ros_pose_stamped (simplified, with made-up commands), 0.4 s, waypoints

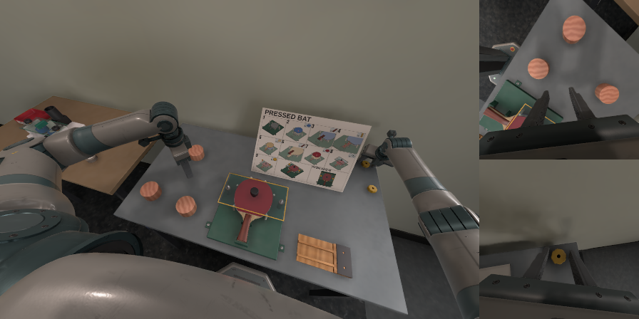R 833 -451 843, 44 -13 -89, -28 -96 0, 51. L 446 337 989, 0 -1 -100, 69 72 0, 51. Base. Camera 128 22 1565, 59 18 -79, 29 -96 0
right_pose: {position: {x: 0.8326, y: -0.4515, z: 0.8430}, orientation: {x: 0.962, y: -0.139, z: 0.232, w: 0.034}}
right_gripper: {position: 0.0514}
left_pose: {position: {x: 0.4456, y: 0.3373, z: 0.9886}, orientation: {x: 0.374, y: 0.928, z: -0.003, w: 0.001}}
left_gripper: {position: 0.0514}
base: {forward: 0.0000, left: 0.0000, turn_left: 0.000}

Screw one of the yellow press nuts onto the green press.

right_pose: {position: {x: 0.8326, y: -0.4515, z: 0.8410}, orientation: {x: 0.961, y: -0.139, z: 0.235, w: 0.036}}
right_gripper: {position: 0.0114}
left_pose: {position: {x: 0.4454, y: 0.3377, z: 0.9889}, orientation: {x: 0.374, y: 0.928, z: -0.003, w: 0.001}}
base: {forward: 0.0002, left: 0.0002, turn_left: 0.000}
